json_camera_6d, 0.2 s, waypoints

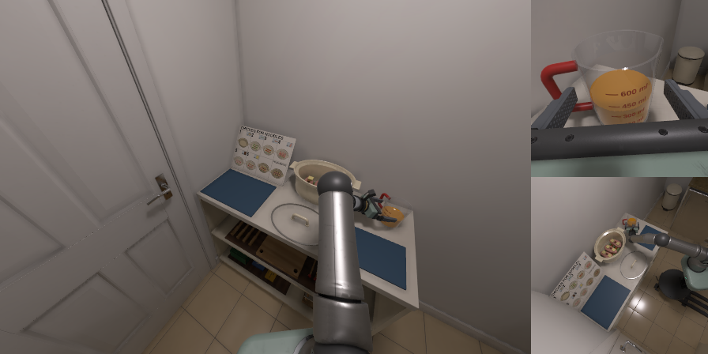R 587 160 861, 97 21 15, -1 62 -79, 110. Base. Head -5 38. Camera 740, 0 -79 -62
{"arm": {"position": [0.587, 0.160, 0.861], "rotation": [0.255, -0.760, -0.598, -0.009, 0.617, -0.787], "gripper": 0.110}, "base": [0.000, 0.000, 0.000], "head": [-0.088, 0.665]}

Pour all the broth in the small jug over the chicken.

{"arm": {"position": [0.631, 0.170, 0.869], "rotation": [0.263, -0.754, -0.602, -0.001, 0.623, -0.782], "gripper": 0.110}, "base": [0.000, 0.000, 0.000], "head": [-0.086, 0.662]}
